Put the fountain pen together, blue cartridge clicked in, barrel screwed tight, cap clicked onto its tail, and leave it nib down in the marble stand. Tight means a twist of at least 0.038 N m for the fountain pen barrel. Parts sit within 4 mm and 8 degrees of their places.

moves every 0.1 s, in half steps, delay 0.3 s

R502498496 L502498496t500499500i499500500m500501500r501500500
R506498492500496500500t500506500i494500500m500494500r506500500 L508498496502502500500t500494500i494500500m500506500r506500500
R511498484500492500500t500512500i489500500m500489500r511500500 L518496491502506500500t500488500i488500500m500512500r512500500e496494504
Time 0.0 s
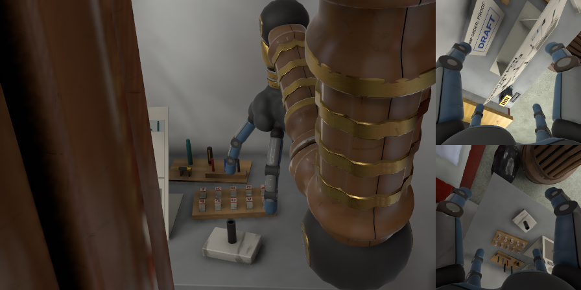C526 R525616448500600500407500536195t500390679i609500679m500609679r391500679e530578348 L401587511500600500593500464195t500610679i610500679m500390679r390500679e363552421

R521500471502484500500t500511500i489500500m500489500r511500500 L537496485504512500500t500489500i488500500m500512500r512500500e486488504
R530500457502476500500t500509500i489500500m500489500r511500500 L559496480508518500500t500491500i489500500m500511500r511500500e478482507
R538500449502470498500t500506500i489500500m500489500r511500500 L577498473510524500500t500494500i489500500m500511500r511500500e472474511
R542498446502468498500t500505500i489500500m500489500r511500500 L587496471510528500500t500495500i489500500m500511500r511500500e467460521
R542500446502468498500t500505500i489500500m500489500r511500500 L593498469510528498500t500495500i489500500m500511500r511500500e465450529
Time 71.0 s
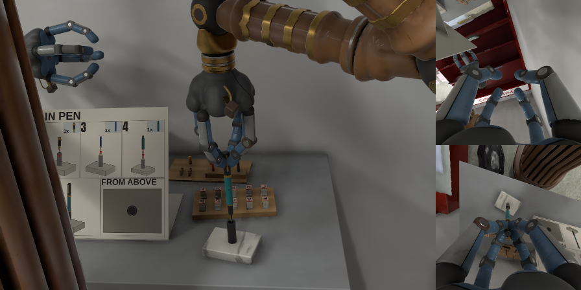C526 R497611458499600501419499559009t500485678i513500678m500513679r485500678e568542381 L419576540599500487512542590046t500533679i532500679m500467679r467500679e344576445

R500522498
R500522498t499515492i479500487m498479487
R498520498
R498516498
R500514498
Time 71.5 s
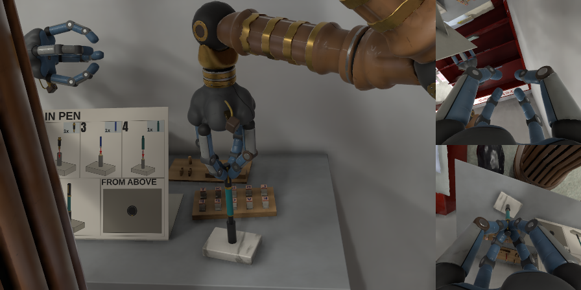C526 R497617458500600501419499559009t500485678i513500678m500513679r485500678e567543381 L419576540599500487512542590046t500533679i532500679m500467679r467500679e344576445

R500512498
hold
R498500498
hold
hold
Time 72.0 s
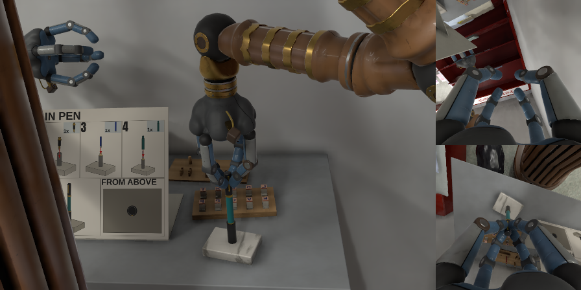C526 R497622458499600501419499559009t500485678i513500678m500513679r485500678e567543380 L419576540599500487512542590046t500533679i532500679m500467679r467500679e344576445

Rt500508496i489500494m499489494r511500494
R498500498500502500500t500500501i499500500m500499500r501500500e494508495
Rt500499500i501500500m500501500r499500500
Rt500499500i502500500m500501500r499500500
R498502498500498500500t500498499i502500499m500502499r498500499
R498500498t500497499i503500499m500502499r498500499
R498488498t500491499i511500499m500512499r491500499
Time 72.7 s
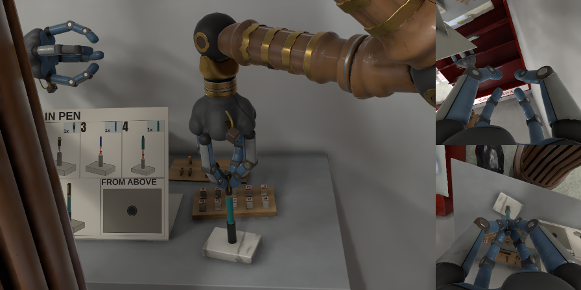C526 R497621458499600501420499559012t500483679i515500679m500515679r483500679e566544380 L419576540599500487512542590046t500533679i532500679m500467679r467500679e344576445

R498472498t500486500i515500500m500516500r486500500
R498456498t500486501i517500501m500517501r485500501
R504444500
R523446506t500496500
R549458513 L498498498
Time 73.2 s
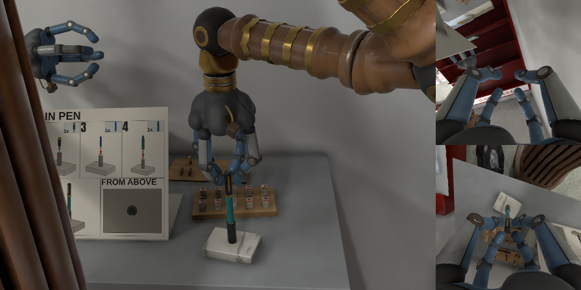C526 R497618458499600501419499559035t500471678i526500678m500526678r473500678e567544380 L419576540599500487512542590046t500533679i532500679m500467679r467500679e344576445

R567470517
R571476517e520472480
R555482514
R533488507
R514494503
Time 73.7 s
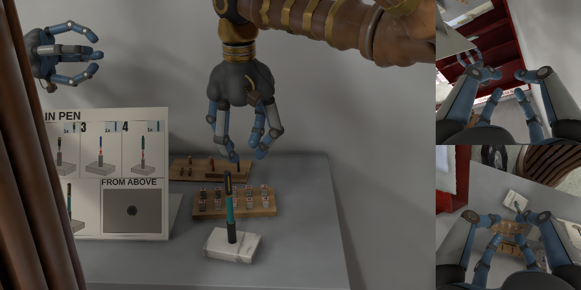C526 R508606461499600501419499559049t500465679i535500679m500534679r466500679e572537379 L419576540599500487512542590046t500533679i532500679m500467679r467500679e344576445

hold
hold
hold
hold
hold
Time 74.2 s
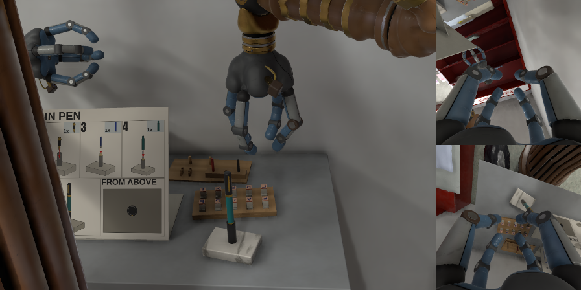C526 R515604463499600501419499559050t500465679i535500679m500534679r466500679e574534376 L419576540599500487512542590046t500533679i532500679m500467679r467500679e344576445

hold
hold
hold
hold
hold
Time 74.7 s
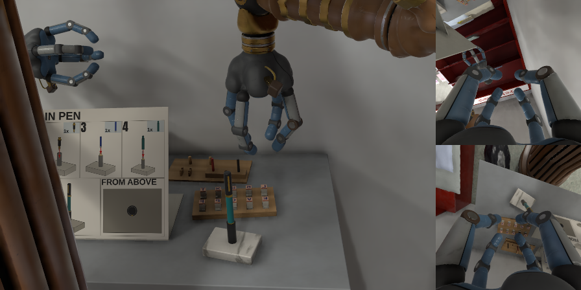C526 R515604463499600501419499559050t500465679i535500679m500534679r466500679e574534376 L419576540599500487512542590046t500533679i532500679m500467679r467500679e344576445

hold
hold
hold
hold
hold
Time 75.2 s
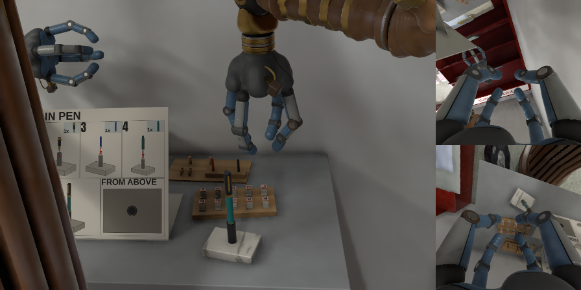C526 R515604463499600501419499559050t500465679i535500679m500534679r466500679e574534376 L419576540599500487512542590046t500533679i532500679m500467679r467500679e344576445

done
